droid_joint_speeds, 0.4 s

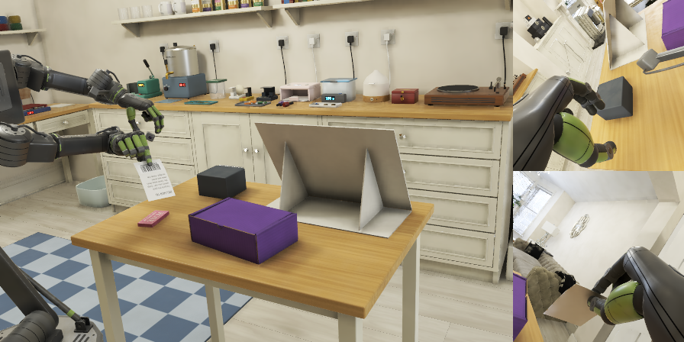R joints 62 10 -86 71 -25 -109 100, 631 -164 1004, 56 -60 -57, 39 -43 82, 0, tips 15 40 123, 17 51 125, 6 45 66, -10 41 58, -22 41 53. L joints 62 41 -65 119 27 -85 67, 521 135 1024, 22 0 -98, -98 0 -22, 47, tips 15 -16 124, 23 -78 125, 6 -78 126, -9 -40 66, -21 -39 60. Torso joints 473. Base. Camera 1129 -1333 1335, -17 94 -29, 98 16 -8

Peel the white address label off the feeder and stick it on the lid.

[0.02, -0.16, -0.01, -0.27, 0.02, 0.10, 0.00, 1.00, 0.000, 0.000, 0.000, 0.000, 0.000, 0.000, 0.000, 0.000, 0.000, 0.000, 0.000, 0.000, 0.000, 0.000, 0.000, -0.03, 0.08, 0.03, -0.13, 0.06, 0.19, -0.08, 0.51, 0.000, 0.000, 0.000, 0.000, 0.000, 0.000, 0.000, 0.000, 0.000, 0.000, 0.000, 0.000, 0.000, 0.000, 0.000, 0.000, 0.021, -0.312, 0.522]
